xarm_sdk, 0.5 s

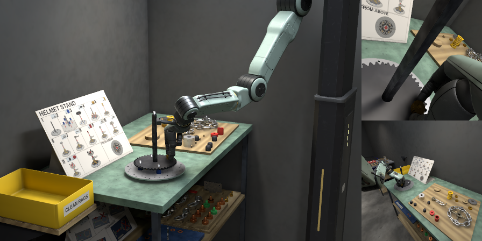R 400 475 67, 9 3 -100, 66 -75 4, 13, tips 20 34 148, 21 78 150, 8 54 76, -13 52 67. Camera -607 2163 763, 48 -84 -27, -87 -49 0
arm.set_servo_cartesian([400.4, 475.4, 66.9, 177.8, -4.7, 41.6])
arm.set_gripper_position(92)
arm.move_thumb(20.1, 34.1, 147.7)
arm.move_index(20.8, 77.7, 149.8)
arm.move_middle(8.3, 53.6, 76.0)
arm.move_ring(-13.4, 52.2, 66.9)

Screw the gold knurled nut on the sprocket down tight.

arm.set_servo_cartesian([401.8, 475.1, 66.7, 177.8, -5.1, 85.1])
arm.set_gripper_position(90)
arm.move_thumb(19.9, 34.2, 147.6)
arm.move_index(20.8, 77.6, 149.7)
arm.move_middle(8.3, 52.9, 76.5)
arm.move_ring(-13.4, 51.5, 67.3)
